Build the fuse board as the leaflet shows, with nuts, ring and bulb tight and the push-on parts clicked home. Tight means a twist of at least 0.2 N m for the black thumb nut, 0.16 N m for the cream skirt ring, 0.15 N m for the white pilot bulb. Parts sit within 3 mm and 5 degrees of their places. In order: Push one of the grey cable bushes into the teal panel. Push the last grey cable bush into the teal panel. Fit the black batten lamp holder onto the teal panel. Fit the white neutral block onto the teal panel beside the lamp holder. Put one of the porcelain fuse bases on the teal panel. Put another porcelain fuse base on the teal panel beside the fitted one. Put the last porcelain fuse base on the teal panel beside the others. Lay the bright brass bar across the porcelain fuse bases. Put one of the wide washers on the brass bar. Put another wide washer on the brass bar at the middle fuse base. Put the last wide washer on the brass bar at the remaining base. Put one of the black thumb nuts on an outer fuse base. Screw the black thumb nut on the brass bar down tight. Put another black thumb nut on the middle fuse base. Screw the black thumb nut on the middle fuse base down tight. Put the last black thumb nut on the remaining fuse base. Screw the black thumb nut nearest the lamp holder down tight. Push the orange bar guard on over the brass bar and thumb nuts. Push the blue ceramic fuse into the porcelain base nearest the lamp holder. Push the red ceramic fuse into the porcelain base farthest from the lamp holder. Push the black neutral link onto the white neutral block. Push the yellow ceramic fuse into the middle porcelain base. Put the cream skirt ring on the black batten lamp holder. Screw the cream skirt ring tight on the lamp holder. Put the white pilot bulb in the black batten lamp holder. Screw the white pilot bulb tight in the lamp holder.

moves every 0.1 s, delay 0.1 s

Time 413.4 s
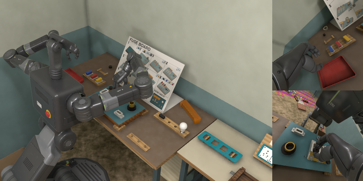C538 R479786620500600500417500444018t515531624i523564625m506563625r490542556l478542551e514736559 L394777696500600500425500433032t515477624i524430625m507430625r490460566l479461559e305757663

R479509536500481500500
R486517524501487499500
R494521511501492499500e486508516
R498520503
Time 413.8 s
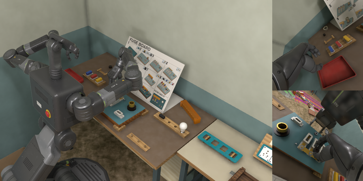C538 R472791633500600500433499426018t515531624i523564625m506563625r490542556l478542551e501740579 L394777696500600500425500433032t515477624i524430625m507430625r490460566l479461559e305757663

R500514500
R500507499
hold
hold
